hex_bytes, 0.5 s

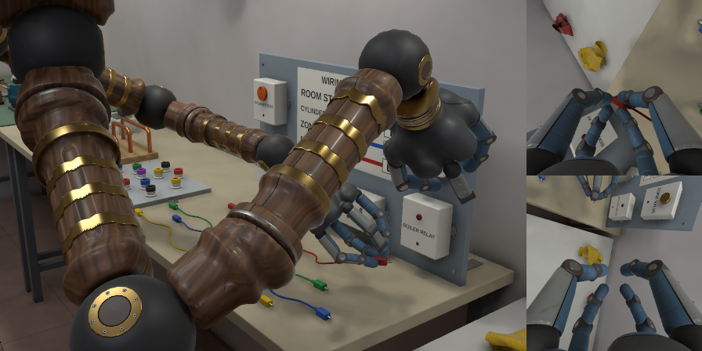R 279 287 901, 45 66 60, 85 -53 -6, 37, tips 0 -28 179, 28 0 178, 0 28 178, -28 0 178. L 225 532 1156, 71 65 -25, -67 54 -51, 20, tips 0 22 178, 18 0 177, 0 -18 177, -21 -1 178. Base. Camera 632, 0 30 95, 100 1 0

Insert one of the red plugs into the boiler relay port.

800800800800800800CEF8008008008008008008008008008008008007F4782793A515A653FE83800800800800800800800800800800800800800800800
